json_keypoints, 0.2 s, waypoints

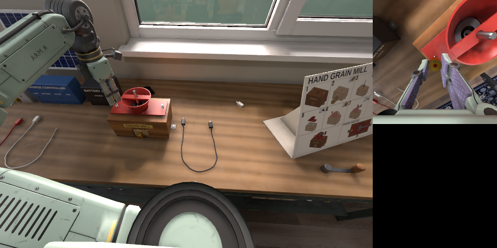R 628 295 968, 0 0 -100, -65 -76 0, 25. Base. Camera 231 4 1340, 61 4 -79, 6 -100 0
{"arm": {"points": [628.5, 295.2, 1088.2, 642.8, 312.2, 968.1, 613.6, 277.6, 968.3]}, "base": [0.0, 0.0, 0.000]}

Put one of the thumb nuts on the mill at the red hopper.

{"arm": {"points": [628.7, 295.3, 1087.3, 640.7, 309.4, 967.3, 616.3, 280.5, 967.4]}, "base": [0.0, 0.1, 0.000]}
